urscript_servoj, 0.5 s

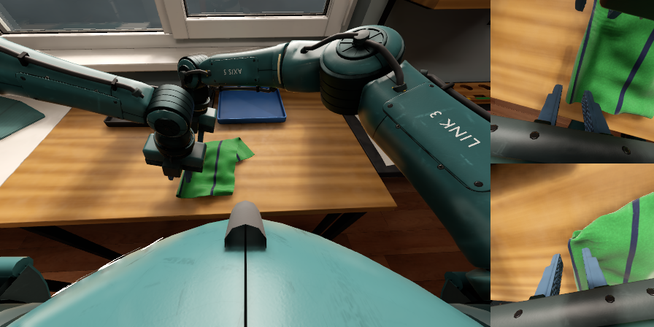R joints 97 -12 -112 54 -56 66 57, 478 156 47, -11 25 -96, 0 -97 -25, 30. L joints 111 34 -118 126 90 -81 85, 360 161 60, 9 23 -97, -3 -97 -23, 30. Torso joints 311. Base. Head 0 52. Camera 105 0 432, 62 0 -78, 0 -100 0
servoj([1.6986, -0.2133, -1.9606, 0.9437, -0.9810, 1.1508, 0.9907]) # right
rq_move(186) # right
servoj([1.9442, 0.5998, -2.0579, 2.1945, 1.5639, -1.4055, 1.4913]) # left
rq_move(185) # left
set_torso([0.311])
set_base([0.000, 0.000, 0.0000])
set_head([0.0011, 0.9009])

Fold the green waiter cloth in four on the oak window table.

servoj([1.7669, -0.2007, -1.9523, 0.9734, -0.9737, 1.2153, 1.0099]) # right
servoj([1.9730, 0.6588, -2.0387, 2.2100, 1.5981, -1.3738, 1.2261]) # left
